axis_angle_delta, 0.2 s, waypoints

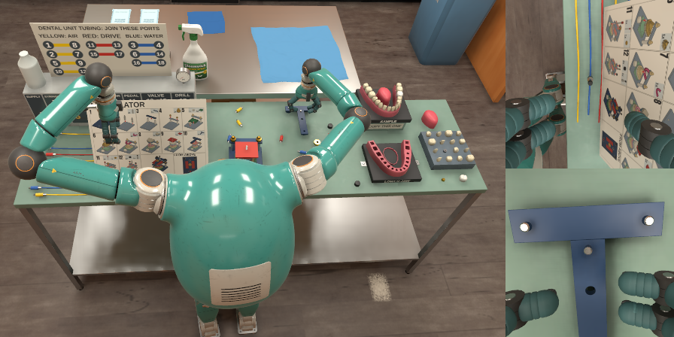R 546 -385 49, -1 0 -100, -9 -100 0, 40, tips 0 -30 129, 12 27 130, -12 27 130. L 287 334 310, 0 0 -100, 99 -13 0, 53, tips 0 36 145, 12 -34 147, -12 -35 147. Base. Camera -680 117 1387, 57 -15 -81, -17 -98 6

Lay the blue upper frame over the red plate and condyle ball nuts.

right position: 0.4 -0.2 -0.2; rotation: -0.48 -0.87 0.12 0.5; gripper: 3.9; thumb: 0.0 0.1 0.0; index: 0.0 0.0 0.0; middle: 0.0 0.0 0.0
left position: 0.0 0.0 0.0; thumb: 0.0 0.0 0.0; index: 0.0 0.0 0.0; middle: 0.0 0.0 0.0
base: 0.0 0.0 0.0
